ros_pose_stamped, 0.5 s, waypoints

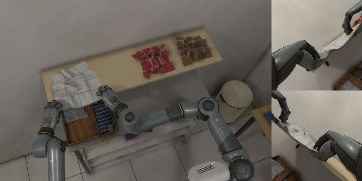R 632 213 339, 65 22 -73, 69 23 68, 10, tips 17 35 123, 25 60 124, 6 62 125, -14 59 121. L 630 419 341, 65 -27 -71, -67 26 -70, 8, tips 17 -36 122, 25 -59 124, 6 -62 124, -14 -58 121. Base. Camera 19 290 1501, 44 -18 -88, -34 -94 3
right_pose: {position: {x: 0.6321, y: 0.2132, z: 0.3395}, orientation: {x: 0.542, y: 0.756, z: 0.298, w: 0.215}}
right_gripper: {position: 0.0101}
right_thumb: {thumb_x: 0.0173, thumb_y: 0.0345, thumb_z: 0.1231}
right_index: {index_x: 0.0247, index_y: 0.0603, index_z: 0.1241}
right_middle: {middle_x: 0.0056, middle_y: 0.0619, middle_z: 0.1246}
right_ring: {ring_x: -0.0136, ring_y: 0.0591, ring_z: 0.1214}
left_pose: {position: {x: 0.6303, y: 0.4193, z: 0.3414}, orientation: {x: -0.520, y: 0.766, z: -0.318, w: 0.205}}
left_gripper: {position: 0.0076}
left_thumb: {thumb_x: 0.0174, thumb_y: -0.0360, thumb_z: 0.1221}
left_index: {index_x: 0.0246, index_y: -0.0585, index_z: 0.1239}
left_middle: {middle_x: 0.0056, middle_y: -0.0618, middle_z: 0.1241}
left_ring: {ring_x: -0.0135, ring_y: -0.0578, ring_z: 0.1211}
base: {forward: 0.0000, left: 0.0000, turn_left: 0.000}

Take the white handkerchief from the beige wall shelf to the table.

right_pose: {position: {x: 0.6293, y: 0.2126, z: 0.3423}, orientation: {x: 0.544, y: 0.759, z: 0.291, w: 0.211}}
right_gripper: {position: 0.0000}
right_thumb: {thumb_x: 0.0172, thumb_y: 0.0395, thumb_z: 0.1237}
right_index: {index_x: 0.0245, index_y: 0.0546, index_z: 0.1251}
right_middle: {middle_x: 0.0056, middle_y: 0.0544, middle_z: 0.1245}
right_ring: {ring_x: -0.0124, ring_y: 0.0508, ring_z: 0.1214}
left_pose: {position: {x: 0.6282, y: 0.4200, z: 0.3439}, orientation: {x: -0.522, y: 0.769, z: -0.309, w: 0.202}}
left_gripper: {position: 0.0000}
left_thumb: {thumb_x: 0.0172, thumb_y: -0.0391, thumb_z: 0.1231}
left_index: {index_x: 0.0245, index_y: -0.0540, index_z: 0.1243}
left_middle: {middle_x: 0.0056, middle_y: -0.0549, middle_z: 0.1244}
left_ring: {ring_x: -0.0134, ring_y: -0.0514, ring_z: 0.1211}
